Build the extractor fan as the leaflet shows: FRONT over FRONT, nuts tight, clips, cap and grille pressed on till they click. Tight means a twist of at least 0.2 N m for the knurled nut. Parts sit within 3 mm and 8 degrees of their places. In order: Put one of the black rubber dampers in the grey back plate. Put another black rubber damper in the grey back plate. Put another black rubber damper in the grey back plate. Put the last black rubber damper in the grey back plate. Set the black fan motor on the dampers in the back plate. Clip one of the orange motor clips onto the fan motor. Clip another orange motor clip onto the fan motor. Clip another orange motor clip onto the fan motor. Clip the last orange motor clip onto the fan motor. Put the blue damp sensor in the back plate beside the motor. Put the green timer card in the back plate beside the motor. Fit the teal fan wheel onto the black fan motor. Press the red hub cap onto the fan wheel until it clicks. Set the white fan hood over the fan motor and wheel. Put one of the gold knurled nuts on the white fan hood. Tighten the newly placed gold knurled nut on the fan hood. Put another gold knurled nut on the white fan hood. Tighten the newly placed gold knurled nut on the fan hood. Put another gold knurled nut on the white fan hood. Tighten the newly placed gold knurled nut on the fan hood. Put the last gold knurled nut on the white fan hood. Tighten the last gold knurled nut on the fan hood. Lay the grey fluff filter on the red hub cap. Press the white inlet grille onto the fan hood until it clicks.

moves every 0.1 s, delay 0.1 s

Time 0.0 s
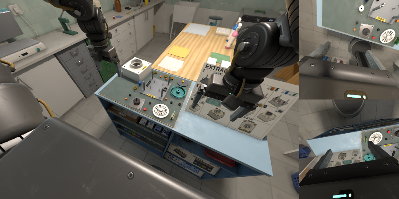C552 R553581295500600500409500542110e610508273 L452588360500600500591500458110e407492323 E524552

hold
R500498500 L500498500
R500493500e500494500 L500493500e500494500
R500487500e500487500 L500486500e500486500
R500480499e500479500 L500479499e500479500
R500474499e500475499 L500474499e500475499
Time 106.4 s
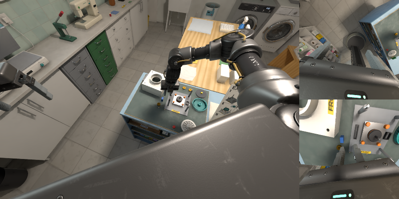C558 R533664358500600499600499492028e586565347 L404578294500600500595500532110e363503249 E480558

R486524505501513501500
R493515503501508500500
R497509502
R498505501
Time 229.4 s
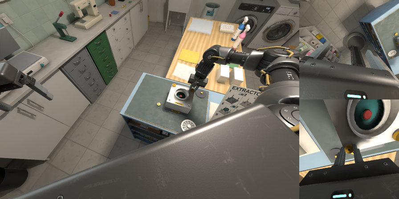C558 R581663366500600500409500542024e620571327 L404579294500600500595500532110e363503249 E480558

R500500499499489500508
R500500499500470500500
R500499500500450500500e500492502
R500499501500437500500
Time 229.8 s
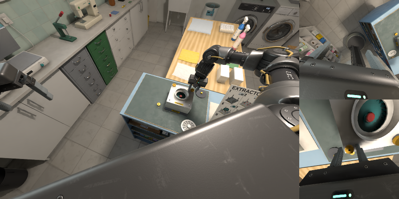C558 R581663366500600500404500528035e620571327 L404579294500600500595500532110e363503249 E480558

R500499501500433500500
R500500500500434500500
R500500500500434500500
R500500499500433500500
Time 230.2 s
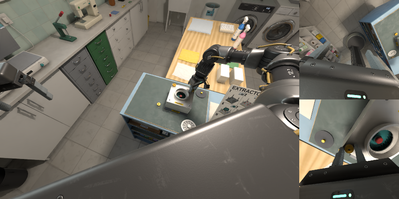C558 R581662366500600500415500447032e620568328 L404578294500600500595500532110e363503249 E480558

R500500500500433500500e498493503
R500500500500434500500
R500500500500434500500
R500500500500433500500
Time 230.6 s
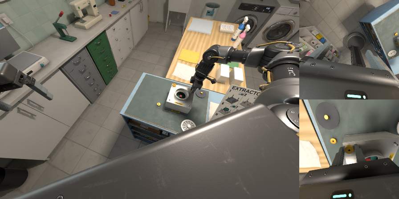C558 R581663366500600500485500401032e620566329 L404579294500600500595500532110e362503249 E480558

R500499500500433500500
R500499500500433500500e498492503
R500499500500433500500
R500500500500433500500
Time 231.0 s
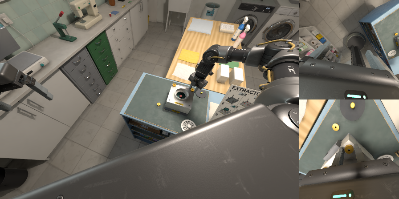C558 R581663366500600500566500425032e619564330 L404579294500600500595500532110e363503249 E480558

R500500499500434500500
R500500500500433500500
R500500500500433500500e497492503
R500500500500433500500
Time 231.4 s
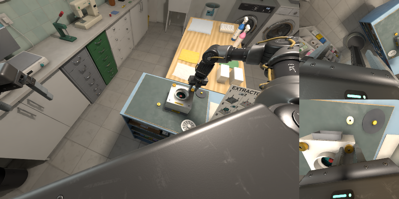C558 R581663366500600500600500502032e619562330 L404579294500600500595500532110e363503249 E480558

R500500500500433500500
R500500499500434500500
R500500500500433500500
R500499500500433500500e497490503
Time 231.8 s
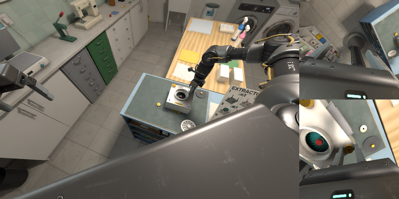C558 R581664366500600500563500578032e618560331 L404579294500600500595500532110e362504249 E480558

R500500500500433500500
R499499500500434500500
R500500499499438500500
R500500500499457500500
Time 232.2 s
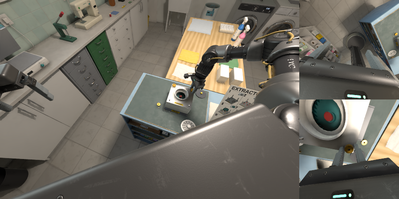C558 R581664366500600500482500598032e617557333 L404579294500600500595500532110e362504249 E480558

hold
hold
R500499500500500500500
hold
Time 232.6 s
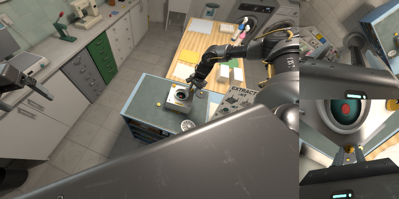C558 R581664366500600500446501584032e616557333 L404579294500600500595500532110e362504249 E480558

R500500499500502500468
R500500499500506500500
R500500499500519500500
R500500500501539500500
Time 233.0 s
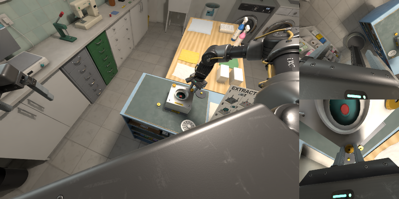C558 R581664366500600500451500587026e616557333 L404579294500600500595500532110e362504249 E480558

R500500500500555500500
R500500500500561500500e503504497
R500500500500562500500
R500500500500563500500
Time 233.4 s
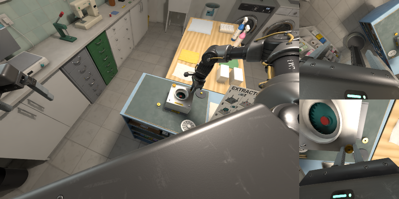C558 R581664366500600500517500599025e617559332 L404579294500600500595500532110e362504249 E480558

R500500500500563500500
R500500500500563500500
R500500500500563500500e502504498
R500500500500563500500
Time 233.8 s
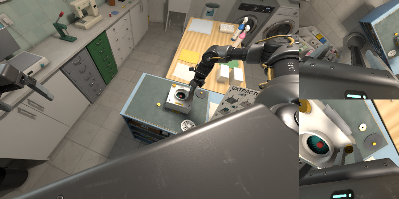C558 R581664366500600500584500555025e618561331 L404579294500600500595500532110e362504249 E480558

R500500500500563500500
R500500500500563500500
R500500500500563499500
R500500500500564499500e501503499
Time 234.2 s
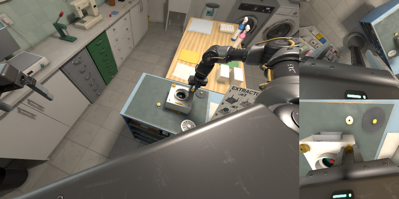C558 R581663366500600500597500477025e619563330 L404579294500600500595500532110e362504249 E480558

R500500500500564500500
R501500500500563500500
R501500500500563500500
R501500500500563500500
